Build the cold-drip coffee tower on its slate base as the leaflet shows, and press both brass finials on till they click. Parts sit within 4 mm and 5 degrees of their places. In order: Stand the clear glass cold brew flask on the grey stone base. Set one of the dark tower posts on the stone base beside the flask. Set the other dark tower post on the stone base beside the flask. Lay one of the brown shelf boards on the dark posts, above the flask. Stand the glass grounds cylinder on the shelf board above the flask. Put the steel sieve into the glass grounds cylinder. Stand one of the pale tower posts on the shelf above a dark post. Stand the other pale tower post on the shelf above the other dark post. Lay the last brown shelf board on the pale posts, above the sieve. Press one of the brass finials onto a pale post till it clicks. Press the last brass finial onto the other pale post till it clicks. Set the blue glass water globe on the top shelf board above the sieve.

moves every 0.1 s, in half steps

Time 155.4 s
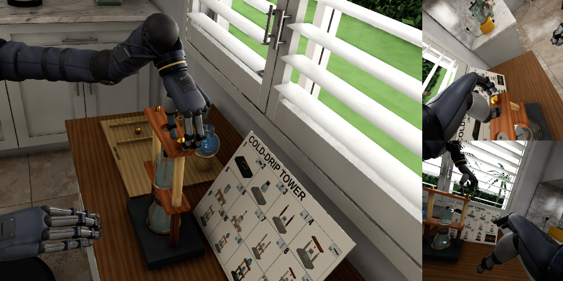C533 R451626367547573549582443506096t515488623i521606624m504606625r487607622l472604602e336621310 L495607419500600500433500574035t515478624i524428625m506428625r490459562l478459555e441602491

Lr500500502
Lr500500502l501501503
Lr500500502
L498494502t500506500i500494500m500494500
L498484502r500501501l500500501
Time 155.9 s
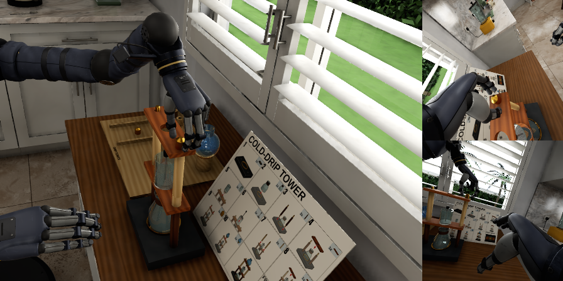C533 R451626367547573549582443506096t515488623i521606624m504606625r487607622l472604602e336621310 L495606419500600500433500574042t515481624i524425625m507424626r490459565l479461559e441602491

L501468510t500505500
L502456522
L505460548500504500500
L509484582500510500500
L513510601500514500500
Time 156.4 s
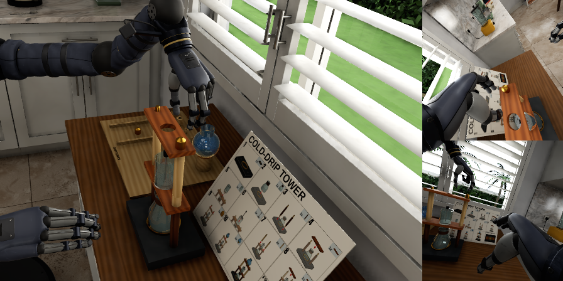C533 R450626366547573549582443506096t515488623i521606624m504606625r487607622l472604602e336621310 L497599432500600500436500577048t515485624i524422625m507422626r490460566l478461560e441598496

L516532607500518500500
L513544603500522500500
L511548599500524502500e492536573
L511550597500526502500e487530570
L511550599500528500500
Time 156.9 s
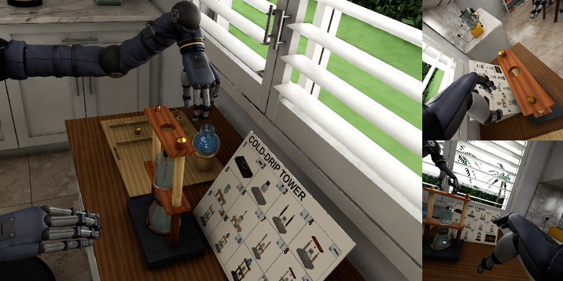C533 R451626367547573549582443506096t515488623i521606624m504606625r487607622l472604602e336621310 L500611459500600500454501589048t515485624i524422625m507422626r490460566l478461560e440608516

L507552600500528500500
L503552600500530500500
L497552599502530500500
L488552598502532502500
L482554594500532502500
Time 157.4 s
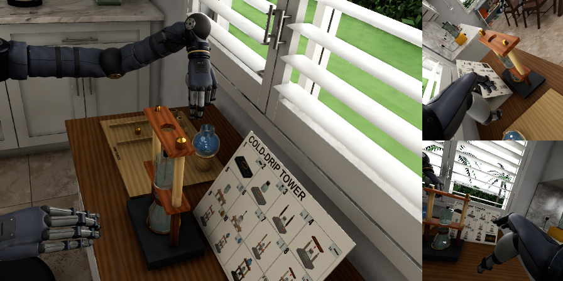C533 R451626367547573549582443506096t515488623i521606624m504606625r487607622l472604602e336621310 L499625485500600500481500598048t515485624i524422625m507422626r490460566l478461560e435616530

L476554593500534500500
L470554594500534500500
L464552590500534500500
L457552587502534500500
L451552584502532500500e460506559
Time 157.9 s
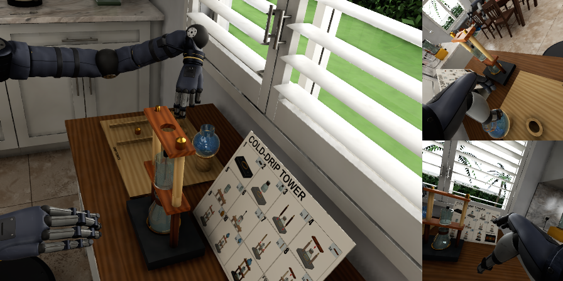C533 R451626367547573549582443506096t515488623i521606624m504606625r487607622l472604602e336621310 L490639510501600500512500599048t515485624i524422625m507422626r490460566l478461560e428622543

L445552582500532502500e454502561
L440552579500532502500e450500560
L436552575500530500500e446498560
L432550574500528500500e442496559
L429550572500528502500
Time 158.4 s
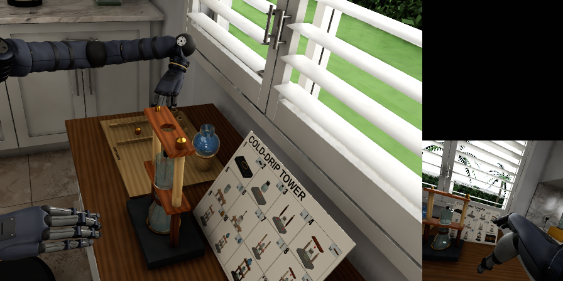C533 R451626367547573549582443506096t515488623i521606624m504606625r487607622l472604602e336621310 L473653530501600500539500592048t515485624i524422625m507422626r490460566l478461560e413622560

L429550570500528502500
L431550570500524502500
L431552570500522500500
L433552566500520500500
L438554559500518500500
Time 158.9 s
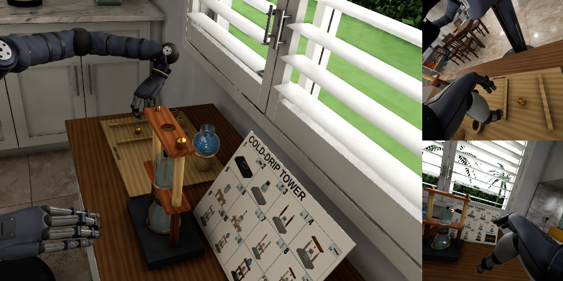C533 R451626367547573549582443506096t515488623i521606624m504606625r487607622l472604602e336621310 L455667549500600500557500582048t515485624i524422625m507422626r490460566l478461560e397617572

L453550547500512500500
L471540531500506502500
L486528516
L493516507
L496506502
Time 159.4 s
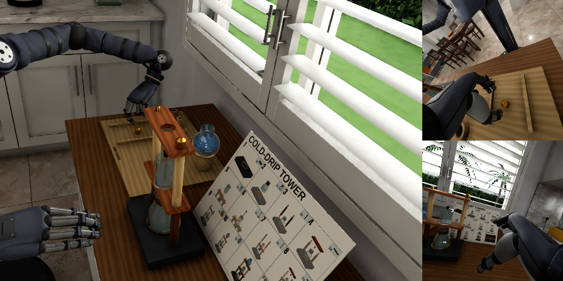C533 R451626367547573549582443506096t515488623i521606624m504606625r487607622l472604602e336621310 L449675555500600500561500579048t515485624i524422625m507422626r490460566l478461560e392613574

hold
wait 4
L500500498
hold
hold
L500502500
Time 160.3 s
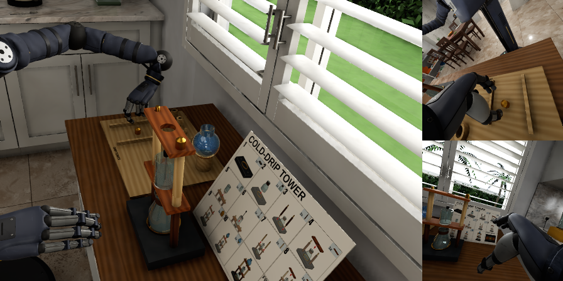C533 R451626367547573549582443506096t515488623i521606624m504606625r487607622l472604602e336621310 L449675555500600500561500579048t515485624i524422625m507422626r490460566l478461560e392613574

hold
L500504500t500494500i500504500m500505500
L500524502i500505500m500506500
L500546502500500498500t500494500i500505500m500506500
L500552502t500496500i500505500m500506500
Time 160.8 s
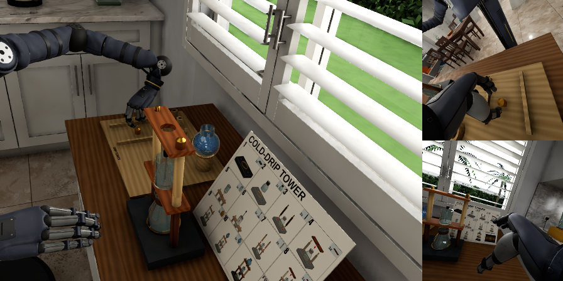C533 R451626367547573549582443506096t515488623i521606624m504606625r487607622l472604602e336621310 L449682555500600500561500579036t515478624i524427625m506428626r490460566l478461560e392615574

L500546502t500496500i500505500m500506500
L500534502t500496500i500505500m500506500
L500522500t500496500i500505500m500506500
L500510500t500496500i500505500m500506500
Lt500496500i500505500m500506500
